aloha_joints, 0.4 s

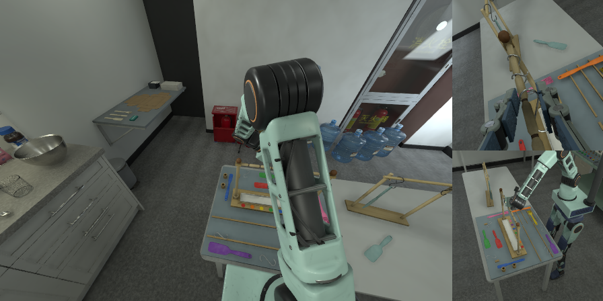R joints -30 35 -12 106 -47 71 -32, 480 -62 1102, -1 -83 -56, -98 11 -14, 27. Torso joints 456. Base. Camera 2 149 1599, 73 13 -67, 17 -98 0
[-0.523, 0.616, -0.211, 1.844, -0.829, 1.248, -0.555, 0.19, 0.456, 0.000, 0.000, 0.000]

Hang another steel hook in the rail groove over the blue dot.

[-0.514, 0.663, -0.209, 1.813, -0.830, 1.230, -0.546, 0.18, 0.456, 0.000, 0.000, 0.000]
